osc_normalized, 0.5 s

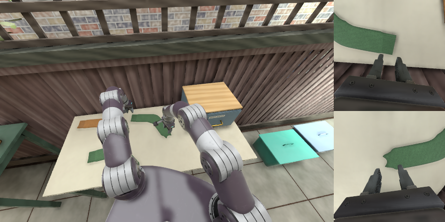R 457 139 900, 4 4 -100, 65 76 5, 44. L 541 485 899, 16 -3 -99, -25 97 -7, 33. Base. Camera 17 23 1665, 61 17 -77, 27 -96 0

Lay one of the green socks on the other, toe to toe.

[-0.003, 0.012, -0.482, 0.000, 0.000, 0.000, 0.06, -0.002, 0.015, -0.482, 0.000, 0.000, 0.000, 0.30, 0.000, 0.000, 0.000]
